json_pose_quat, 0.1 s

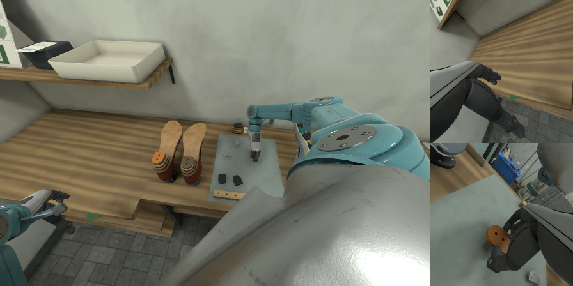R 298 -492 25, 0 0 -100, -67 74 0, 22, tips 17 21 107, 17 72 107, 6 44 64. L 482 183 187, 0 0 -100, -100 0 0, 96, tips 15 12 123, 21 -106 124, 4 -106 125. Base. Head -42 49. Camera 109 -52 628, 48 -44 -76, -67 -74 0
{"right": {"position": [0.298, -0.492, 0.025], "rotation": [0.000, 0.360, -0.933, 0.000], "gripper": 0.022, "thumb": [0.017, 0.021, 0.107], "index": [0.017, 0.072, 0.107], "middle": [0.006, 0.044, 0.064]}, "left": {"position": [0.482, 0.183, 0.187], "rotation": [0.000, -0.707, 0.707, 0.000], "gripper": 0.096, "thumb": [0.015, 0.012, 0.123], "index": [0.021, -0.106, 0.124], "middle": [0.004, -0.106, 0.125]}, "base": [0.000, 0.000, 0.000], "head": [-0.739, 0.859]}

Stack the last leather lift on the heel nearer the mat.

{"right": {"position": [0.299, -0.487, 0.029], "rotation": [0.000, 0.356, -0.935, 0.000], "gripper": 0.007, "thumb": [0.017, 0.030, 0.104], "index": [0.018, 0.063, 0.104]}, "head": [-0.737, 0.859]}
